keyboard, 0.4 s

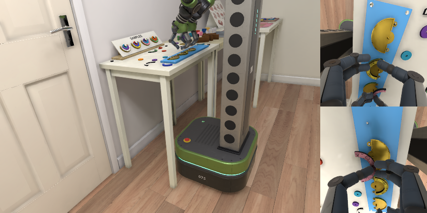R 152 246 1332, -6 100 5, 85 8 -53, 2, tips 0 -9 129, 12 10 131, -12 10 131. L 93 236 1199, -1 100 0, -87 -1 49, 12, tips 0 15 129, 12 -15 130, -12 -14 131. Base. Camera 1087, -4 44 90, 100 9 0

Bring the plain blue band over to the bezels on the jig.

R> d14 f8 s2 e1 j1 x2 L> a33 s35 i1 q44
